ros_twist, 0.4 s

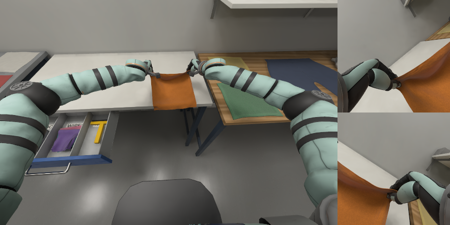R 704 -146 925, 36 31 -88, 93 1 38, 0, tips 13 35 104, 18 43 105, 4 41 105. L 702 59 924, 37 -17 -91, -93 -1 -37, 0, tips 13 -33 105, 17 -41 105, 5 -39 106. Base. Head -3 45. Camera 165 -5 1312, 57 -4 -82, -5 -100 1

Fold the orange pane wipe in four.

right_twist: {linear: {x: 0.027, y: 0.000, z: 0.001}, angular: {x: 0.00, y: 0.00, z: 0.00}}
right_gripper: {position: 0.000}
right_thumb: {thumb_x: 0.000, thumb_y: 0.000, thumb_z: 0.000}
right_index: {index_x: 0.000, index_y: 0.000, index_z: 0.000}
right_middle: {middle_x: 0.000, middle_y: 0.000, middle_z: 0.000}
left_twist: {linear: {x: 0.029, y: -0.001, z: 0.001}, angular: {x: 0.00, y: 0.00, z: 0.00}}
left_gripper: {position: 0.000}
left_thumb: {thumb_x: 0.000, thumb_y: 0.000, thumb_z: 0.000}
left_index: {index_x: 0.000, index_y: 0.000, index_z: 0.000}
left_middle: {middle_x: 0.000, middle_y: 0.000, middle_z: 0.000}
cmd_vel: {linear: {x: 0.000, y: 0.000}, angular: {z: 0.000}}
head: {pan: 0.00, tilt: 0.00}
